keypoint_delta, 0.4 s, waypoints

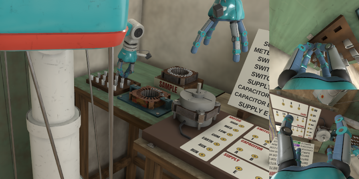R 231 212 781, 0 100 0, -28 0 96, 126, tips 0 -73 123, 72 0 123, 0 72 123, -72 0 123. L -19 495 1311, -14 98 15, 71 21 -67, 10, tips 0 12 123, 9 0 123, 0 -12 123, -9 0 123. Base. Camera 534, 2 40 92, 100 -6 0

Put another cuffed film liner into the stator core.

R499500499501500501501500501 L500460502493498503507502489t500496498i495500497m500505497r505500497 B500500500
